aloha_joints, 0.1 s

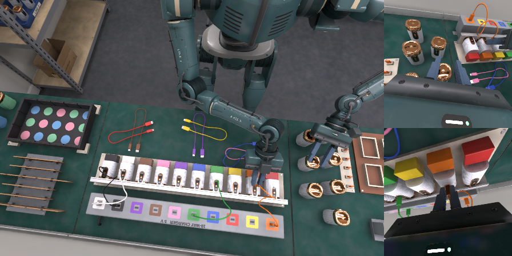R joints 37 -8 -59 79 -7 -84 60, 523 87 79, 65 0 -76, 1 100 0, 11. L joints 73 81 -118 125 -22 -31 -79, 432 288 104, 80 -25 -54, -30 -95 1, 34. Torso joints 423. Base. Camera 616 -124 825, -34 -4 -94, -10 99 -1
[1.270, 1.411, -2.055, 2.190, -0.389, -0.547, -1.373, 0.31, 0.644, -0.141, -1.021, 1.371, -0.129, -1.463, 1.049, 0.10, 0.423, 0.000, 0.000, 0.000]

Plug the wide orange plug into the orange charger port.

[1.269, 1.410, -2.055, 2.189, -0.390, -0.547, -1.372, 0.31, 0.644, -0.142, -1.020, 1.370, -0.124, -1.468, 1.045, 0.27, 0.424, 0.000, 0.000, 0.000]
